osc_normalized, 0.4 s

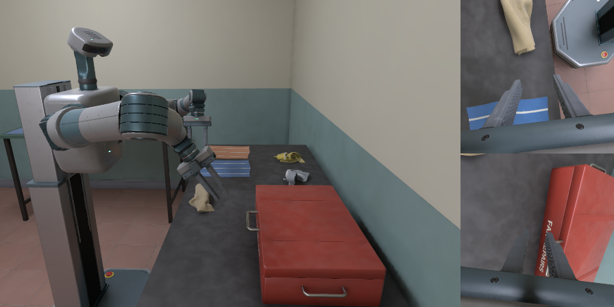R 557 -174 146, 57 -1 -82, 82 0 57, 30. L 413 272 161, 0 -26 -97, -100 0 0, 59. Base. Camera 634 -1171 625, -4 95 -31, 100 4 -1

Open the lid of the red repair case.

[0.000, -0.005, 0.000, 0.000, 0.000, 0.000, 0.53, -0.001, -0.005, 0.002, 0.000, 0.000, 0.000, 0.08, 0.282, -0.522, -0.004]
